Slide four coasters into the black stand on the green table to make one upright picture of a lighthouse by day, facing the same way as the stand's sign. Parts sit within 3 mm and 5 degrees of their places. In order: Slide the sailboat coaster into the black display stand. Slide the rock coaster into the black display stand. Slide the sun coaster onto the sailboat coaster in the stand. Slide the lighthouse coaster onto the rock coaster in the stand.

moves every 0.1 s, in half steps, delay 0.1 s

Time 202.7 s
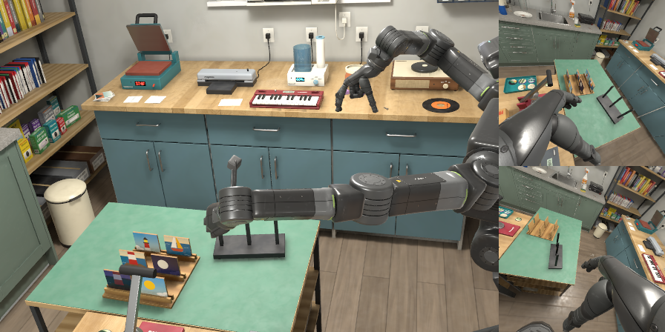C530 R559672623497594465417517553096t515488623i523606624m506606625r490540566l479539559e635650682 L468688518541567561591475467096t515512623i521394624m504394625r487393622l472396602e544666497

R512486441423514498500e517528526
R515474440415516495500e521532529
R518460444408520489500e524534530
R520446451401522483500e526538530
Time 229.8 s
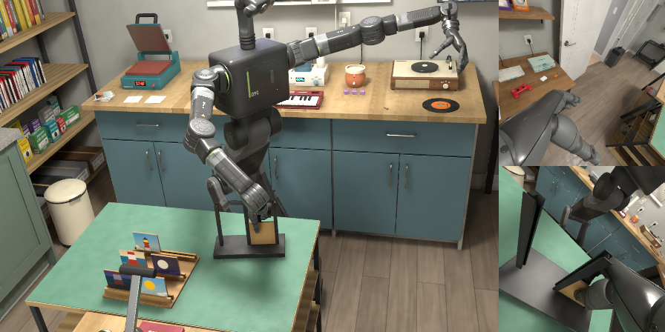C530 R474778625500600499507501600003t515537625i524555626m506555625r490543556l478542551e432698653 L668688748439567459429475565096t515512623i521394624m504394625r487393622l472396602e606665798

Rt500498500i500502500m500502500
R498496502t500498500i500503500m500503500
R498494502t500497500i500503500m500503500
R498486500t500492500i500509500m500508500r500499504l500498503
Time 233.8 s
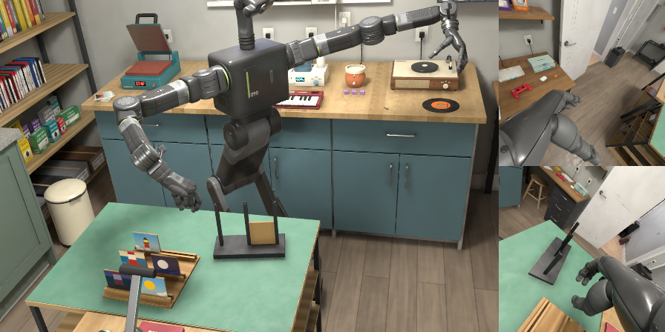C530 R420741612499600500598500481026t515526625i524567626m506567625r490541565l479539560e369684685 L667688748439567459428475565096t515512623i521394624m504394625r487393622l472396602e606665798

hold
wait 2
R502500500
hold
hold
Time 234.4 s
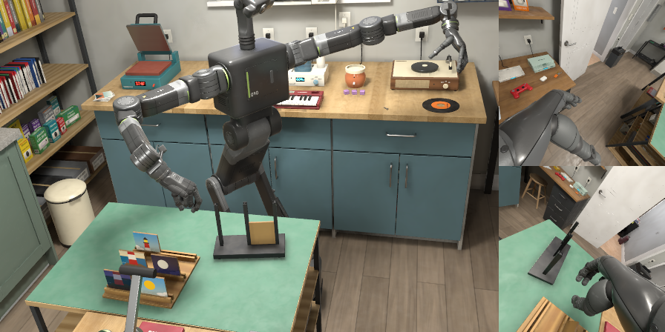C530 R420741612499600499598501481026t515526625i524567626m506567625r490541565l479539560e369684685 L667688748439567459428475565096t515512623i521394624m504394625r487393622l472396602e606665798

hold
R486502497500516500500
R471508494500532500500
R458512493500542500500
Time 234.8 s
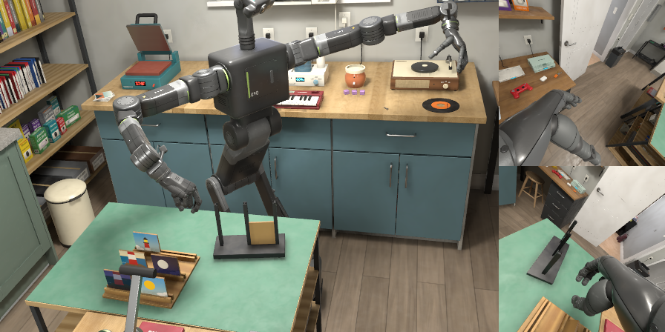C530 R418742612499600500596501472026t515526625i524567626m506567625r490541565l479539560e368684687 L668688748439567459428475565096t515512623i521394624m504394625r487393622l472396602e606665798

R458512493500542498500
R459514491500542500500e483510531
R461514492500542500500e486512528
R461514490498542500500
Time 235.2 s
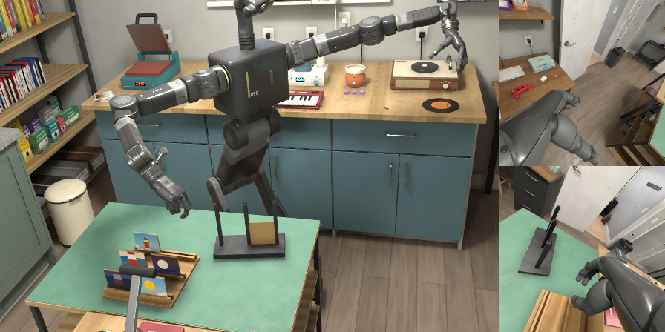C530 R410745610499600500584501446026t515526625i524567626m506567625r490541565l479539560e364686693 L667688748439567459428475565096t515512623i521394624m504394625r487393622l472396602e606666797

R459512489498542500500
R461516492500542500500
R459514491500542500500
R459514489500542500500
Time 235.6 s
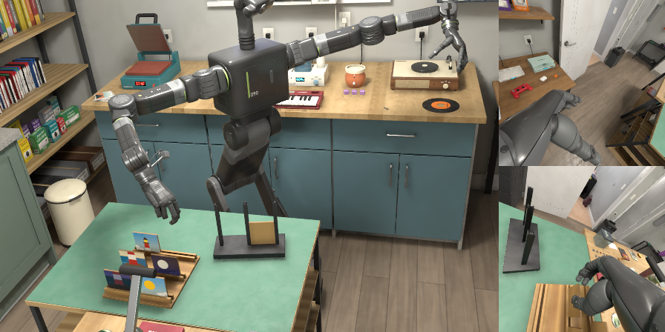C530 R402748608500600500566500425026t515526625i524567626m506567625r490541565l479539560e362686697 L667688748439567459428475565096t515512623i521394624m504394625r487393622l472396602e606665798

R459514491500542500500
R461514492500542500500
R459514491500542500500
R457514489500542500500
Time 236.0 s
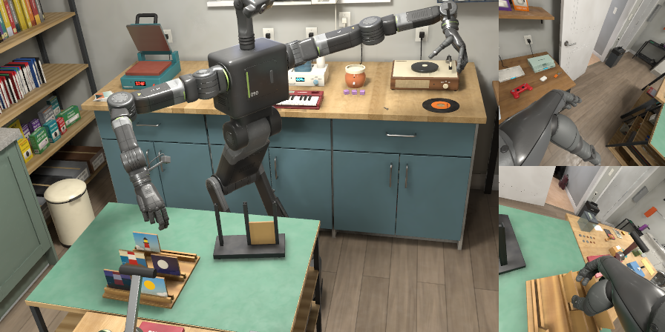C530 R394751606500600500542500409026t515526625i524567626m506567625r490541565l479539560e360685700 L667688749439567459428475565096t515512623i521394624m504394625r487393622l472396602e606665798

R457514489500542502500
R459514489500542502500
R459516489500542500500e502502502
R457518489500542500500e502504498
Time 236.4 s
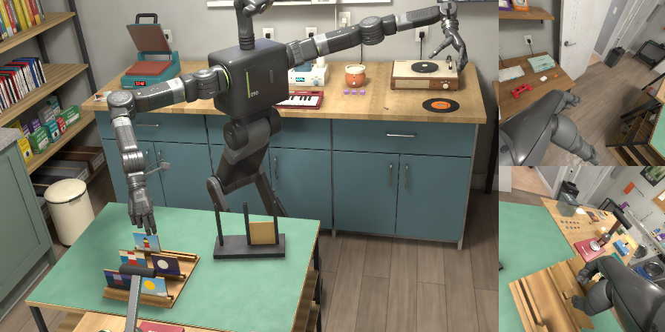C530 R386754604500600500515500401026t515526625i524567626m506567625r490541565l479539560e360684700 L667688749439567459428475565096t515512623i521394624m504394625r487393622l472396602e606665798

R457518489498542500500
R459520489500542502500
R459524491500542500500
R463530492500542500500
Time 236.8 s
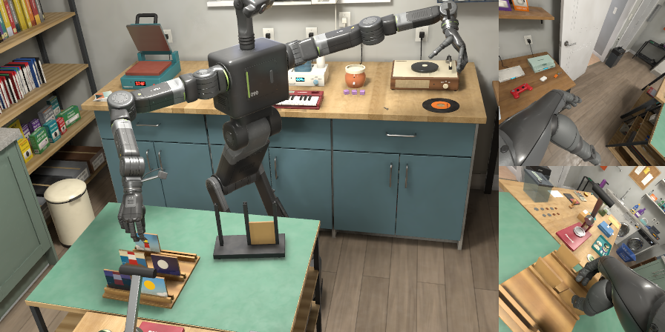C530 R378758602500600500487500401026t515526625i524567626m506567625r490541565l479539560e361684698 L667688749439567459428475565096t515512623i521394624m504394625r487393622l472396602e606665798

R465534493500538500500
R475538493500526502500
R482536496
R492526498500502500500
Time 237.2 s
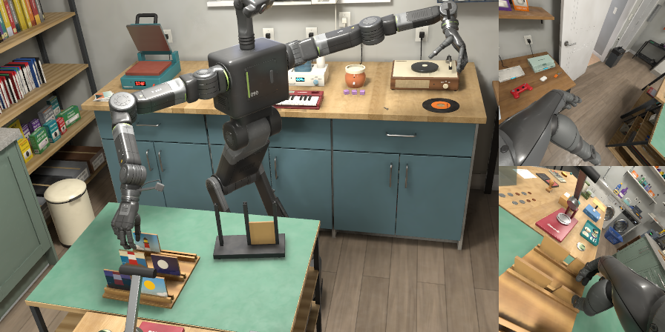C530 R373765601500600500469500405026t515526625i524567626m506567625r490541565l479539560e363684694 L667688748439567459428475565096t515512623i521394624m504394625r487393622l472396602e606665798

hold
R502500500
hold
hold
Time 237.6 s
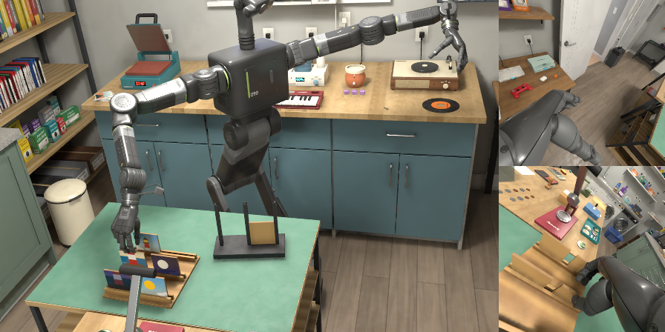C530 R372767601500600500470500405026t515526625i524567626m506567625r490541565l479539560e363684694 L667688748439567459428475565096t515512623i521394624m504394625r487393622l472396602e606665798

R500518500t500506500i500494500m500495500
R502538500
R502554500t500506500i500493500m500495500
R500554500t500505499i500493499m500495500
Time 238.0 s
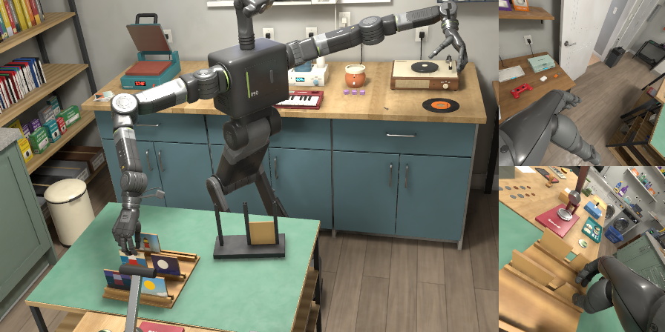C530 R373773601500600500470500405015t515531625i524561626m506563625r490541565l479539560e365685691 L667688749439567459428475565096t515512623i521394624m504394625r487393622l472396602e606665798

R500546500t500505499i500493499m500495500
R500534500t500505500i500494500m500495500
R500518502i500496500m500495500
Rt500501500i499498500m500495500
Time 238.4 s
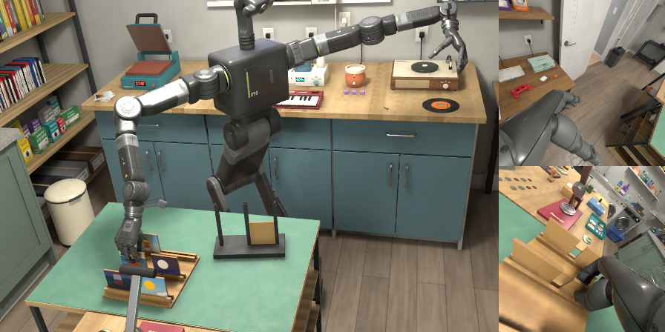C530 R373780601500600500470500405005t515536625i525555626m506556625r490541565l479539560e368686687 L667688748439567459428475565096t515512623i521394624m504394625r487393622l472396602e606665798

Rt500498500i499500500m500495500
Rt500503499i499498499m500499499
Rt500509498i499496499m500499499r500500499l500501499
Rt501513496i499495498m499498498r500500497l501500497
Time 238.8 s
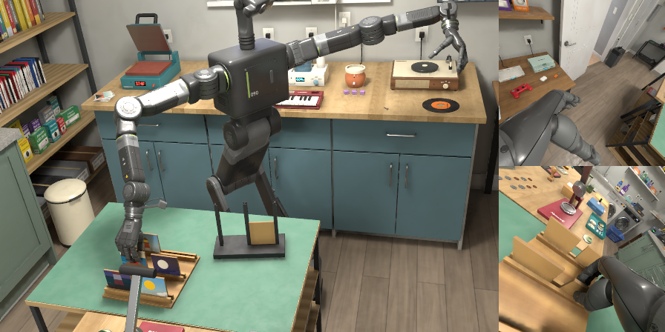C530 R373781601500600500470500405003t515536625i524554626m507554625r490541565l478539559e368686687 L667688748439567459428475565096t515512623i521394624m504394625r487393622l472396602e606665798

Rt501510497l501501497
Ri499494498m499496498r500500497
Rm500496498r500500497l501500498
Rl500500498
Rr500500497l500500498
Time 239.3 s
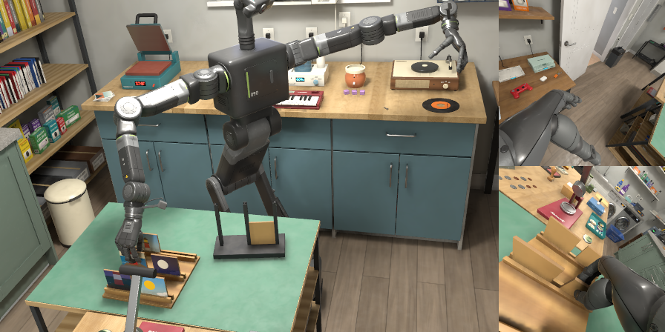C530 R373781601500600500470500405002t515537624i524554626m506555625r490541561l479539556e368686687 L667688748439567459428475565096t515512623i521394624m504394625r487393622l472396602e606665798

hold
Rr500501497l500501498
R500486500
R500466500
R500444500r499501498l500501498
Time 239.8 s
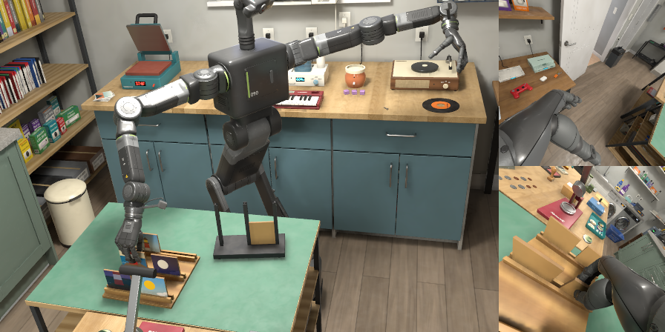C530 R373779601500600500470500405002t515537624i524554626m506555625r490541558l479541553e367685688 L667688748439568459428475565096t515512623i521394624m504394625r487393622l472396602e606665798

R502426500
R500424502500492500500e477498540
R500434502502476500500e480504537
R502448500502464500500
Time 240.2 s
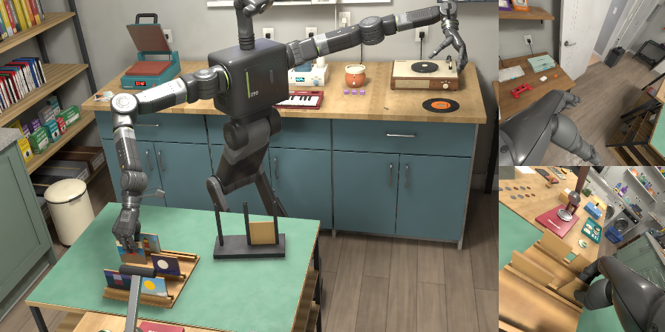C530 R373766601500600500472500404002t515537624i524553626m506555625r490542556l478541551e363685695 L667688748439567459428475565096t515512623i521394624m504394625r487393622l472396602e606666797

R504452499500458498500
R506452499500458498500
R508454502502456498500
R513456505502456498500
